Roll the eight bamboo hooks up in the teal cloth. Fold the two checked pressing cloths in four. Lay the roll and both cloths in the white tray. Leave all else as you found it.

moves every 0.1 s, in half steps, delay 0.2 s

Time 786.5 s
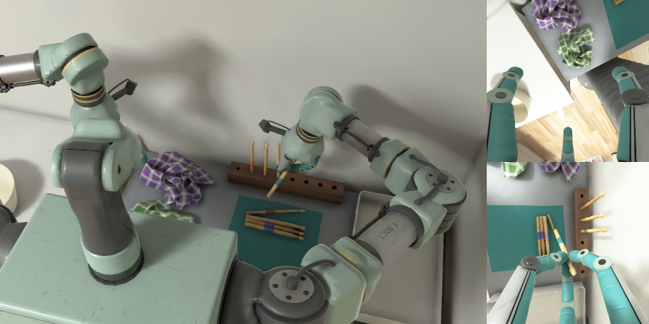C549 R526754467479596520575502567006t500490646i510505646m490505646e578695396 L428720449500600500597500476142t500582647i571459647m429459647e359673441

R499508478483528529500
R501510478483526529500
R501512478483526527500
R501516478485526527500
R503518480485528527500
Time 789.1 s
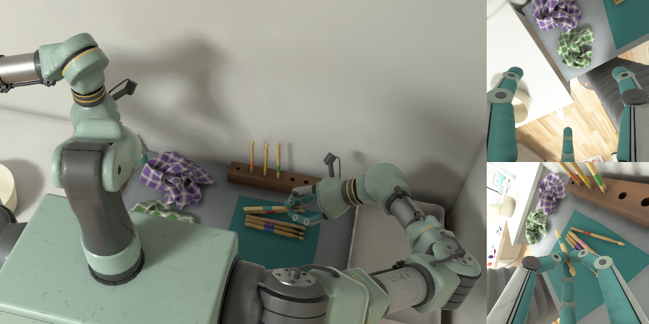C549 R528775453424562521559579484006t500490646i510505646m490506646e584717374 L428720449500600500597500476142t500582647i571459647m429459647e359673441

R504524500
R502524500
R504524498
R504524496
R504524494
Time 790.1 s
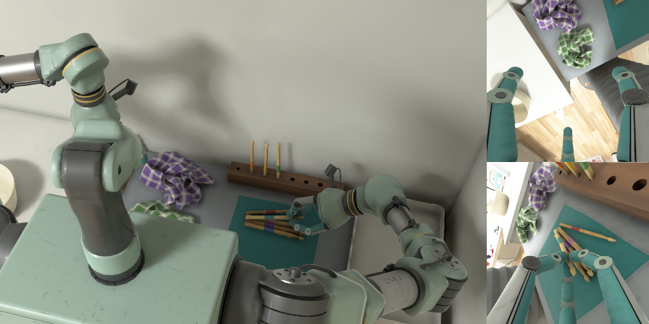C549 R530786453424561521559579484006t500490646i510506646m490506646e579723375 L428720449500600500597500476142t500582647i571459647m429459647e359673441

R502518496
R500518496t500502499i493498496m507498496
R500512496t500501500i498499499m503499499
Rt500499500i501500500m499500500
Rt500497500i502501500m498501500
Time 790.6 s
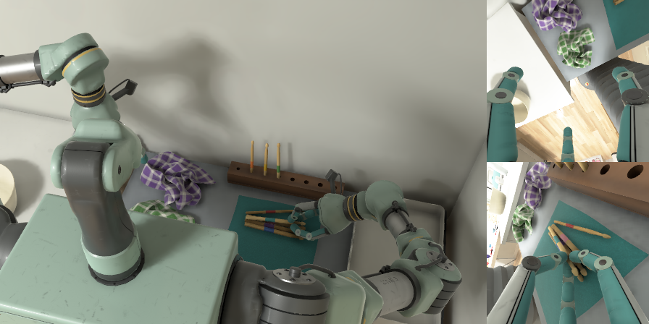C549 R530790453424561521559579484007t500490646i510506646m490507646e577725376 L428720449500600500597500476142t500582647i571459647m429459647e359673441

Rt500496500i503501500m498501500
Rt500495500i503502500m497502500
Rt500493501i505503500m495503500
hold
hold
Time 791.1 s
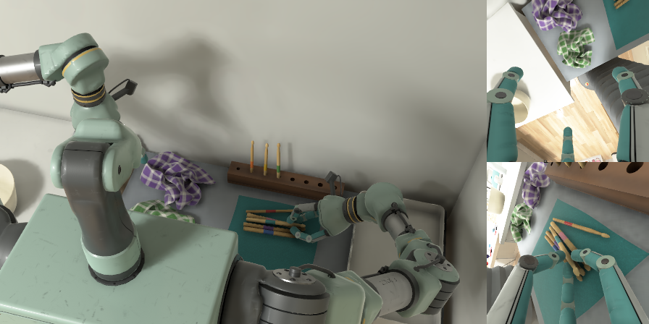C549 R530791453424562521559579484015t500485646i513508646m486508647e577725376 L428720449500600500597500476142t500582647i571459647m429459647e359673441

Rt500498500i502501500
hold
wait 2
R502482496
R504466496
R506452496
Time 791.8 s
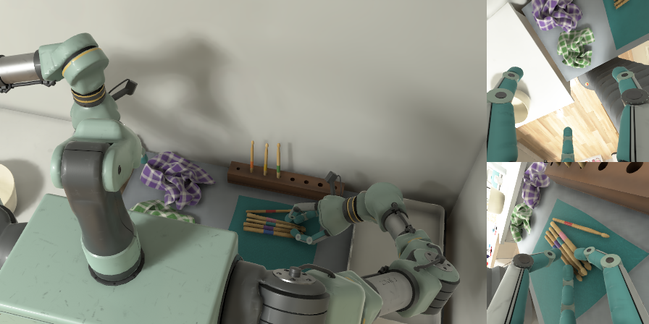C549 R531790453424562521559579484025t500480646i517510646m483510647e578725376 L428720449500600500597500476142t500582647i571459647m429459647e359673441

R506446496
R508446496
R506448496
R504464496
hold
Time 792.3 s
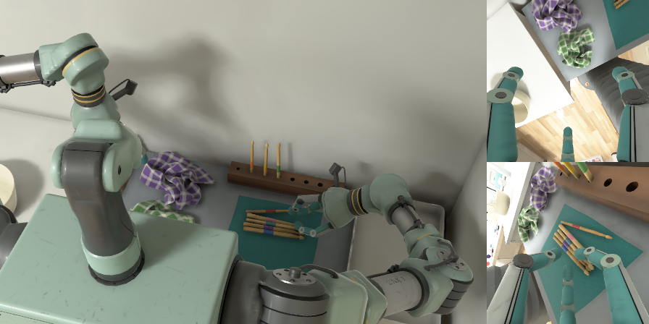C549 R532781452424562521560579484025t500480646i517510646m483510647e582720373 L428720449500600500597500476142t500582647i571459647m429459647e359673441

R500490498
hold
hold
hold
R496484504504492492500
R492470508511482482500
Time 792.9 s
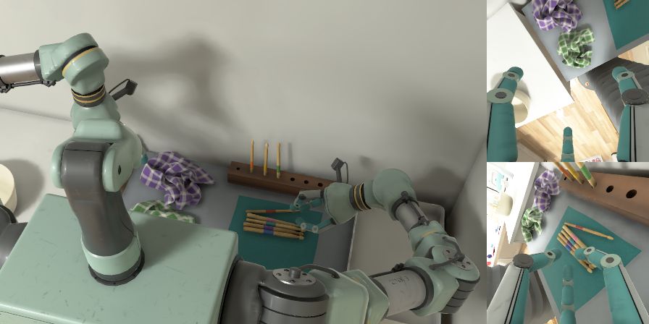C549 R533778452424562521560579484025t500480646i517510646m483510647e583718373 L428720449500600500597500476142t500582647i571459647m429459647e359673441

R489458514515474475500
R487454515517472473500
R487454517515472471500
R487456517515472471500
R487458519515472471500
